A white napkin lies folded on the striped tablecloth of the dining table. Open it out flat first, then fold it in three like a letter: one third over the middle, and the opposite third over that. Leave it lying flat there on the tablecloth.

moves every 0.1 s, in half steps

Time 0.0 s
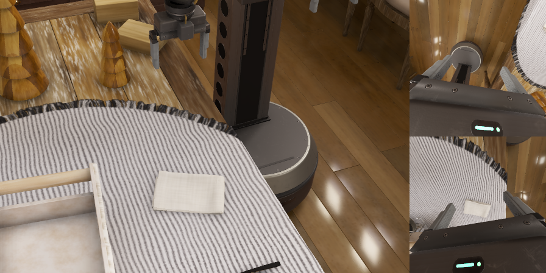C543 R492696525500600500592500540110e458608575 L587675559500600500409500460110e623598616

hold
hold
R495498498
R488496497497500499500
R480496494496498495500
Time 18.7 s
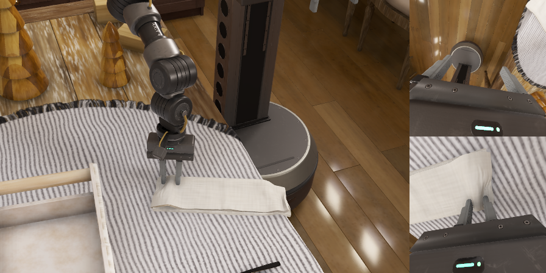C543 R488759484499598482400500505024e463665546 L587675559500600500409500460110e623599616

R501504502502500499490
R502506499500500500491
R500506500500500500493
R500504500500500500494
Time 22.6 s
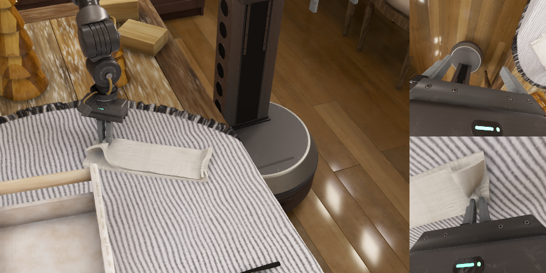C543 R444758517496598483403501523008e427669583 L587675559500600500408500460110e624598616

hold
hold
hold
R500498500500500500515
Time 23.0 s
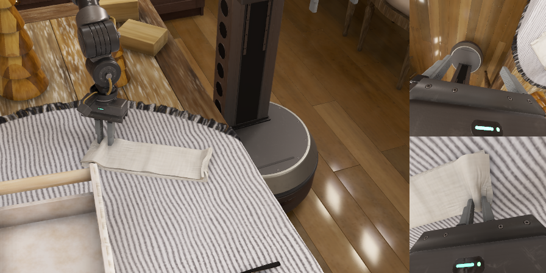C543 R443758517496598483403501523018e427669583 L587675559500600500408500460110e624598616

hold
R500494500500500500510
R501488502
R501474502500506500500
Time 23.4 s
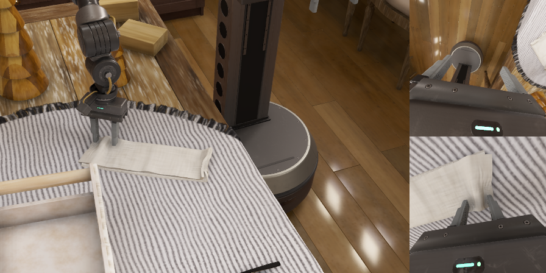C543 R443757517497598483403501523042e426669583 L587675559500600500408500460110e624598616

R500458500500514500500
R504448498500532500500
R507442497501552502500
R519448489503566501497
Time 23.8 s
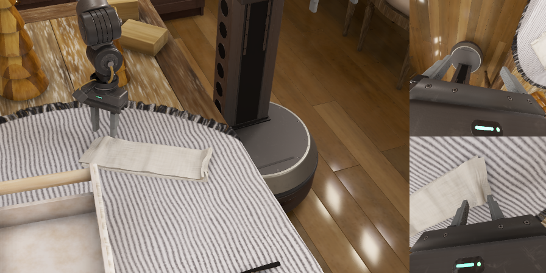C543 R444748517494598483408501538042e427668582 L587675559500600500408500460110e624598616

R535460481503572501500
R550472474503574501500e547464436
R560480467500574500500e557454429
R568482461500574500500e568452424
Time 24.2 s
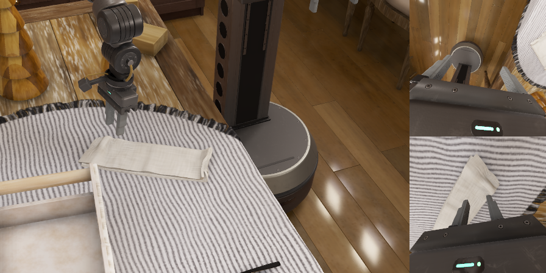C543 R453740512486599490443500582039e435661570 L587675559500600500409500460110e624598615

R574486461501574502500e582458420
R582490457501576502500e594458418
R583496456500574500500e603460423
R576496460500564500500e591472440
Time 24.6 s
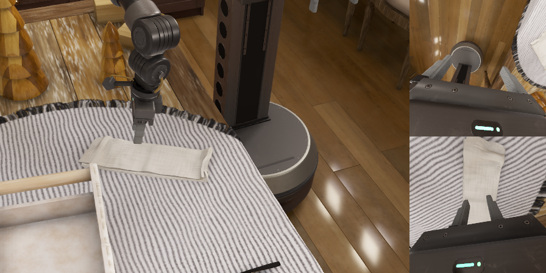C543 R466738504482598498485500599039e453652554 L587675559500600500408500460110e623598616

R555496472500548500500e570490456
R533498485500528500500e540498477
R513500494500512500500
hold
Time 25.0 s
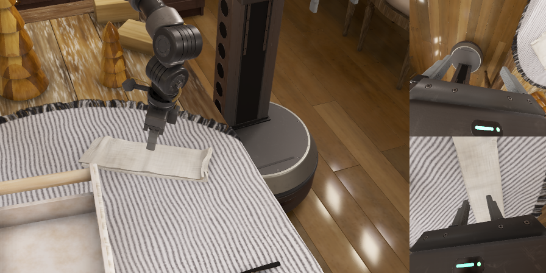C543 R477738499482598503515499599039e463651547 L587675559500600500408500460110e623599616

hold
hold
R498516492
R498538486
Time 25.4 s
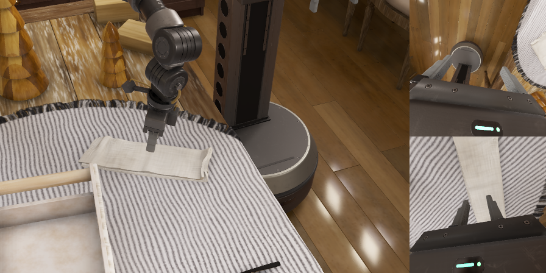C543 R476740498482598503515499599039e464651547 L587675559500600500409500460110e623599616

R497566484
R498580486
R497572493
R499548498
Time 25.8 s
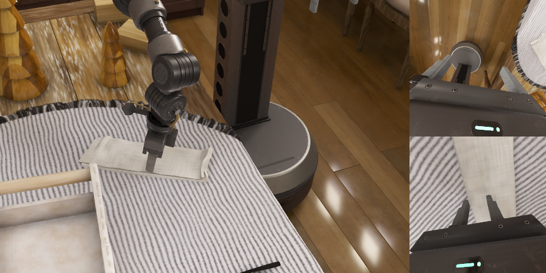C543 R476755495482598504515499599039e467659544 L587675559500600500408500460110e623599616

R501522502
hold
R502500499
hold
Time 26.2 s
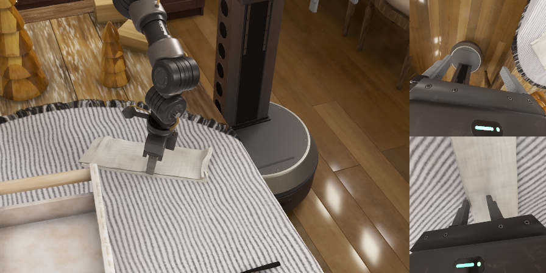C543 R476756495482598503515499599039e468661544 L587675559500600500408500460110e623599616

hold
R500508500
R501514502
R501516502
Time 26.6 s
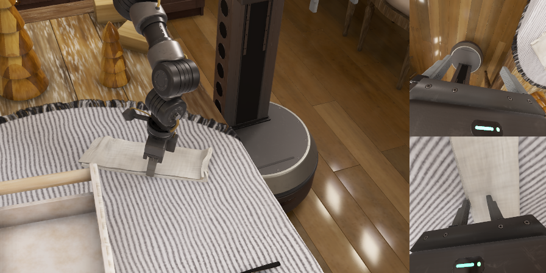C543 R476758495482598503515499599039e468662543 L587675559500600500408500460110e623599616

R500510500
hold
R500504500500500500497
R500504500500500500496
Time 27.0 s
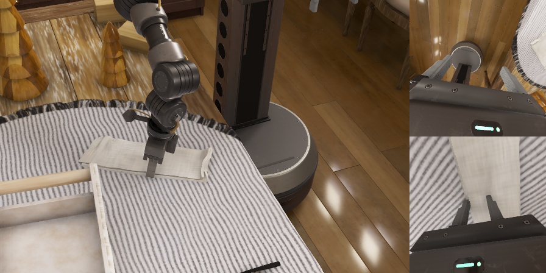C543 R476759495482598503515499599039e468663543 L587675559500600500408500460110e623599616

R500504500500500500508
hold
hold
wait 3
R499504498500500500493
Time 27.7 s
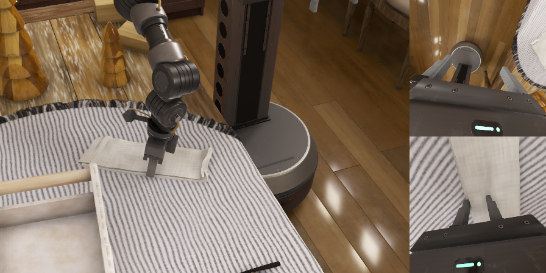C543 R476759495482598503515499599037e468663543 L587675559500600500408500460110e623599616

R499504494500500500490
R498504490500500500490
R498504490498500501490
R498504490498500501490
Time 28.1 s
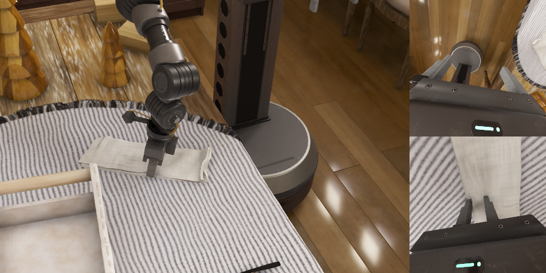C543 R476759494483598504515499599027e469663543 L587675559500600500408500460110e623599616

R498504490500500500490
R498504490500500500491
R498504490500500500491
R498504490498500501491
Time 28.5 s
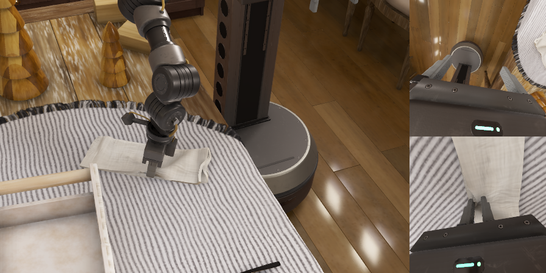C543 R476759492483598504515499599010e471664542 L587675559500600500408500460110e623599616

R498504490498500501495
hold
R498504496500500500500
hold
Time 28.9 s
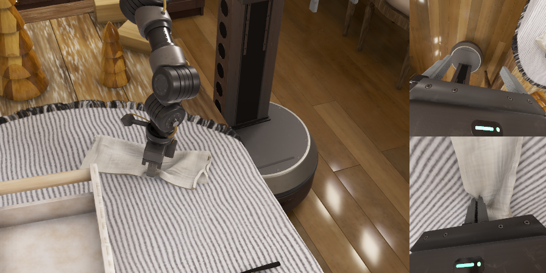C543 R476759491483598503515500599003e472664541 L587675559500600500408500460110e623599616

hold
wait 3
R499494503
R499482507
R500464513
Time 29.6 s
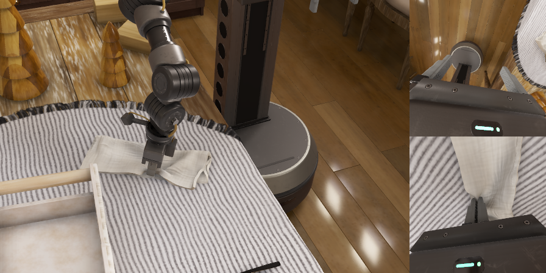C543 R475757492483598503515500599002e471663542 L587675559500600500408500460110e623599616

R501452522497500499500e468464517
R505448529489500501500
R504452531484500503500
R503464525484500503500
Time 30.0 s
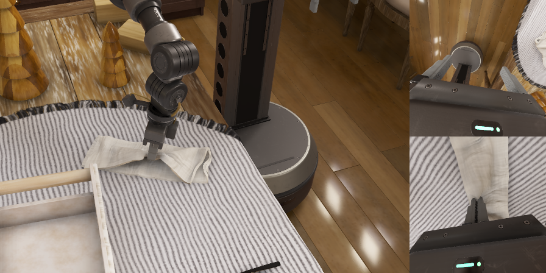C543 R476748497482598497515506599002e462656547 L587675559500600500408500460110e624598616

R502478514487500501500
R503490507
hold
hold
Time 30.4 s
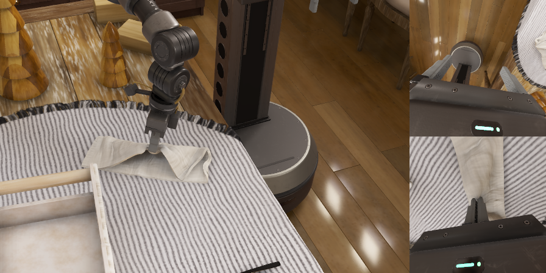C543 R476745499481598491515512598002e457655550 L587675559500600500408500460110e624598616

R500500500
hold
hold
R501486515496500500500
R505472533489500501500
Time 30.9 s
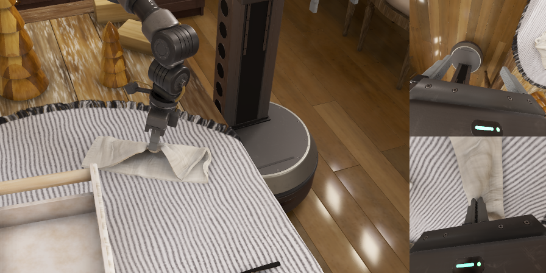C543 R477743500481598489515514598002e456654551 L587675559500600500408500460110e624598616

R508462558481500502500
R509464580476500505500
R511476594473500504500
R515494597473500504500e466502531
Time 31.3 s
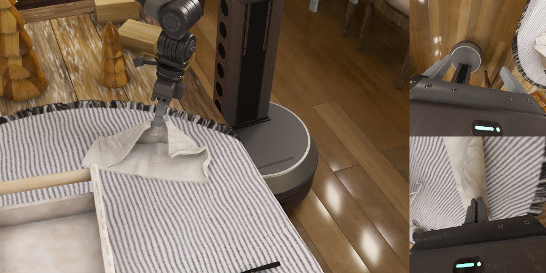C543 R479737517478594472514531594002e445654560 L587675559500600500408500460110e624598616

R513518593471502505500e488494512
R512536587471502505500e517494485
R510556577471500505500e549508455
R509568566475500503500e591516426
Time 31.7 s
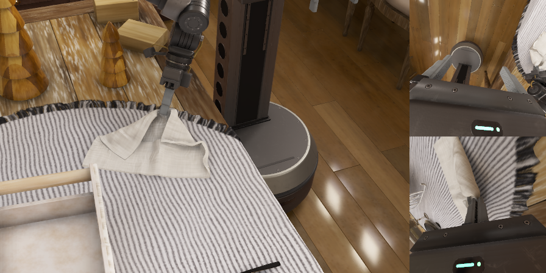C543 R481745533475585454513550585002e447654558 L587675559500600500409500460110e624598615

R509564547483500501500
R507546523489500501500
R502522510
R500508504
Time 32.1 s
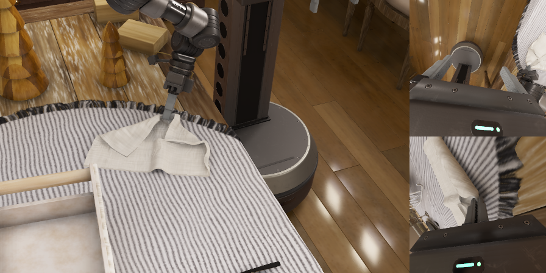C543 R482754538474581448513556582002e462659547 L587675559500600500408500460110e623599616

hold
hold
hold
R500500500
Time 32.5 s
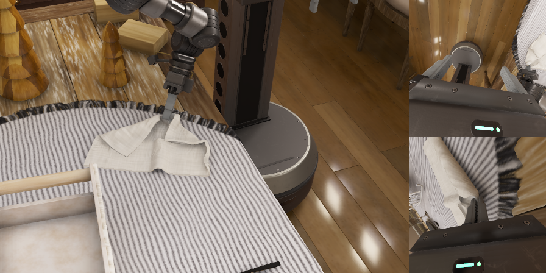C543 R482754538474582448513556582002e462659547 L587675559500600500408500460110e623599616

R500500500500500500511
hold
hold
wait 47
R500498500500500500508
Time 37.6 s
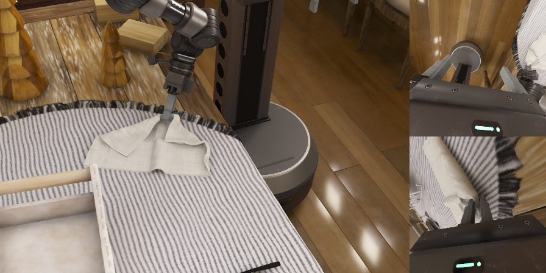C543 R482754538474582448513556582013e462659547 L587675559500600500409500460110e623599616

R500498504
R501498506502500499500
R501500513508500498500
R504500518513500499500
